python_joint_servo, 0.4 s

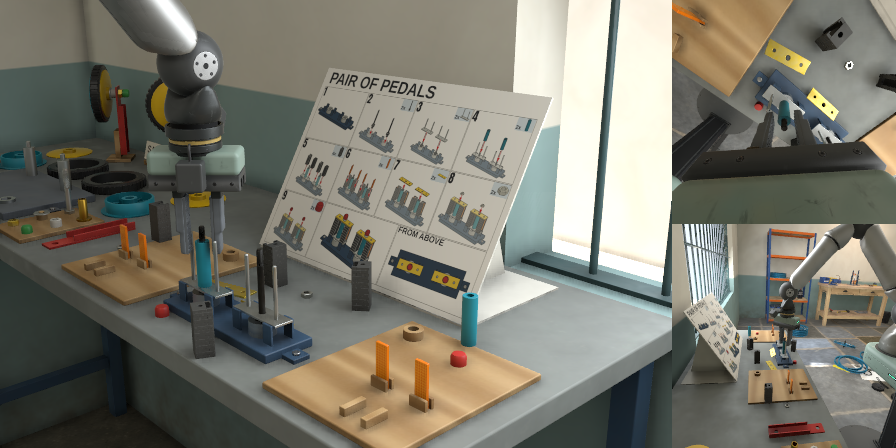R joints 37 32 22 113 -19 38 -48, 485 -151 854, 0 0 -100, 71 -71 0, 28. Torso joints 484. Camera -54 -1015 1196, 63 71 -30, 75 -67 -1
arm.servo_j([0.648, 0.560, 0.391, 1.972, -0.324, 0.668, -0.841])
arm.gripper.move(0.028)
torso.move(0.484)

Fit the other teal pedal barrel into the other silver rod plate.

arm.servo_j([0.703, 0.497, 0.423, 1.895, -0.256, 0.799, -0.898])
